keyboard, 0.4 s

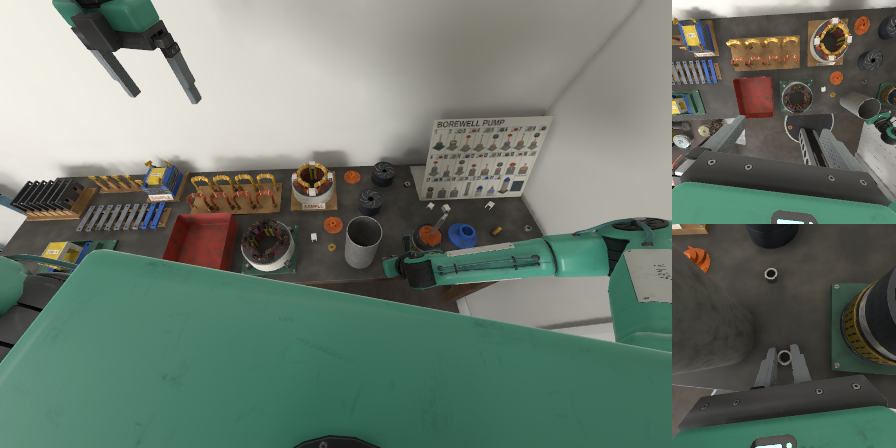R 184 729 283, -14 86 49, 96 0 27, 20. L -307 223 400, 0 100 0, 98 0 -18, 110. Base. Camera 749, 0 86 50, 100 0 0

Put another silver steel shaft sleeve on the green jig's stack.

R> d4 r73 w2 e2 x9
